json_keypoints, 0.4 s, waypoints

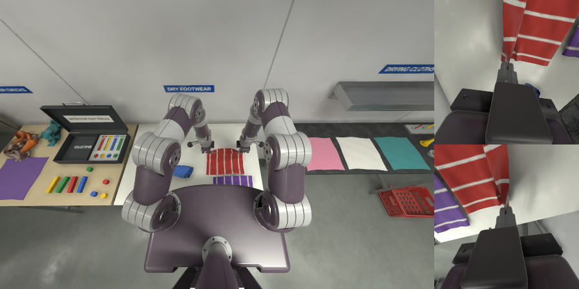R 437 -157 959, 11 1 -99, 99 -1 11, 2. L 434 59 957, 9 -4 -99, -100 1 -9, 2. Base. Head 0 60. Camera 11 0 1775, 50 0 -87, 0 -100 0
{"right": {"points": [423.7, -158.2, 1078.5, 425.9, -157.0, 958.1, 447.8, -157.2, 960.5]}, "left": {"points": [423.0, 63.3, 1076.0, 423.2, 59.2, 955.5, 445.5, 58.9, 957.7]}, "base": [0.0, 0.0, 0.000], "head": [0.000, 1.048]}

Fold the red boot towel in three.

{"right": {"points": [373.5, -158.8, 1073.5, 385.1, -156.7, 953.6, 406.1, -157.0, 957.5]}, "left": {"points": [374.0, 66.8, 1071.0, 383.2, 59.3, 951.2, 403.0, 59.1, 954.4]}, "base": [0.0, -0.1, 0.000]}
